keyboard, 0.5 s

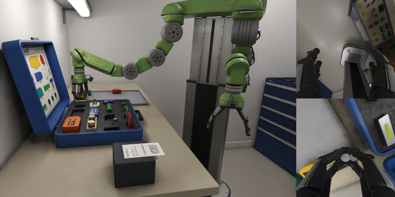R -396 323 1178, 0 100 0, -31 0 -95, 0, tips 19 -6 147, 18 8 147, -18 6 148, -18 -8 147. L 337 320 770, 0 100 0, -93 0 37, 126, tips 18 74 147, 18 -74 147, -18 -74 147, -18 74 147. Base. Camera 1225, 1 26 97, 100 -3 0

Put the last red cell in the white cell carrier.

R> r34 s1 thumb 0 9 -4 index 0 -12 -6 middle 0 -12 -6 ring 0 12 -6
